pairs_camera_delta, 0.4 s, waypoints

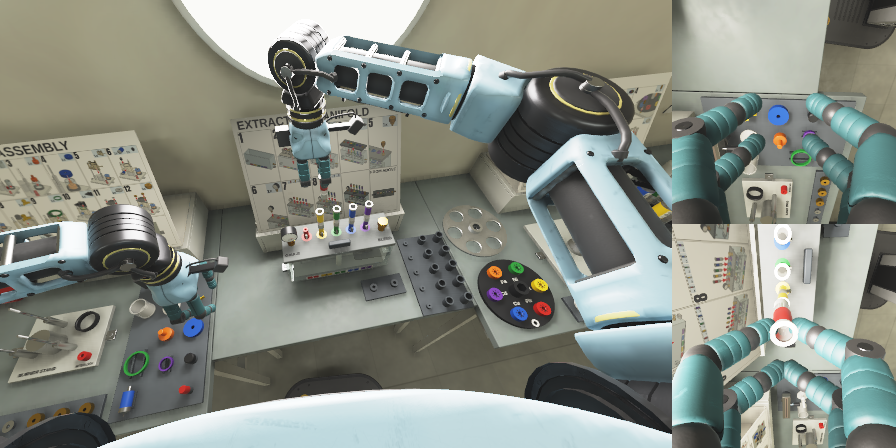R -44 -89 513, 1 58 82, 19 80 -57, 7, tips 19 -12 130, 19 12 131, -19 5 128, -19 -5 128. L -266 144 503, 0 57 82, 21 80 -55, 32, tips 19 24 131, 19 -24 131, -19 -24 131, -19 23 131. Base. Head -5 55. Camera 716, 0 -57 -82

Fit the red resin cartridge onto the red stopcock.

R: position x=-53 y=+46 z=+49 rotation rx=+0.2 ry=+0.1 rz=+0.8 grip=-7 thumb thumb_x=+0 thumb_y=+26 thumb_z=-15 index index_x=+0 index_y=-42 index_z=-33 middle middle_x=+0 middle_y=-31 middle_z=-25 ring ring_x=+0 ring_y=+31 ring_z=-25 | L: position x=+0 y=+0 z=+0 rotation rx=+0.0 ry=+0.1 rz=+0.0 grip=-1 thumb thumb_x=+0 thumb_y=-1 thumb_z=-1 index index_x=+0 index_y=-1 index_z=+0 middle middle_x=+0 middle_y=+0 middle_z=+0 ring ring_x=+0 ring_y=+0 ring_z=+0 | base forward=+0 left=+0 turn_left=+0.0 | head pan=-0.2 tilt=-0.1
